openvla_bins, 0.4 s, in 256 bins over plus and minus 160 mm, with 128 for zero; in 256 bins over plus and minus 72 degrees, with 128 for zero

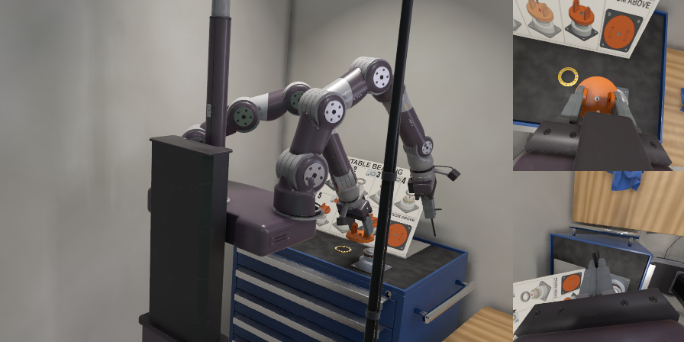R 511 124 1669, 27 88 40, -37 48 -79, 4. L 333 182 1808, 34 71 62, 74 20 -64, 52. Base. Camera 701, 6 -97 -24

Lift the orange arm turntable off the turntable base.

128 128 128 128 128 128 0 79 115 178 128 128 128 113 128 128 128
